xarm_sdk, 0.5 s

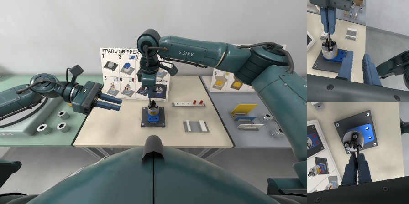R 439 14 1030, 0 1 -100, -100 8 0, 4. L 350 131 1062, -2 -92 -39, -100 2 0, 20. Base. Head 0 48. Camera 108 0 1346, 67 0 -74, 0 -100 0
right.set_servo_cartesian([438.8, 13.6, 1029.6, 179.9, 0.3, -94.7])
right.set_gripper_position(34)
left.set_servo_cartesian([350.4, 131.1, 1062.3, 179.7, -66.9, -90.8])
left.set_gripper_position(151)
base.move(0.0, 0.0, 0.0)
head.move(0.1, 48.0)

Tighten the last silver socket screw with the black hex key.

right.set_servo_cartesian([441.2, 15.4, 1029.6, 179.9, 0.3, -26.4])
right.set_gripper_position(0)
left.set_servo_cartesian([350.5, 130.8, 1062.2, 179.7, -66.9, -90.8])
head.move(0.2, 48.0)
